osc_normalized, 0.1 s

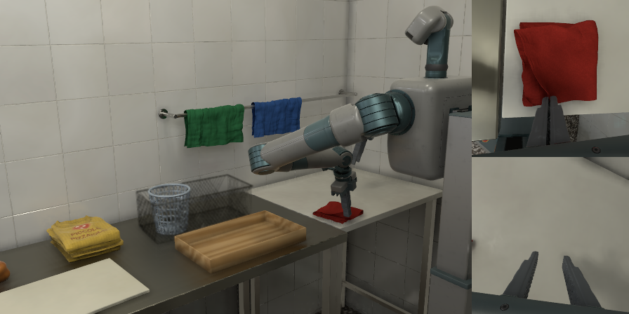R 673 -321 160, 25 10 -96, 39 -92 1, 46. L 426 -25 34, 8 -26 -96, 29 -92 28, 2. Base. Camera -841 1286 710, 83 -51 -24, -53 -85 -2

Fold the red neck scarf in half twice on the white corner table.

[0.000, 0.000, 0.000, 0.000, 0.000, 0.000, 0.29, 0.002, -0.002, 0.013, -0.027, -0.013, 0.000, 1.00, 0.000, 0.000, 0.000]
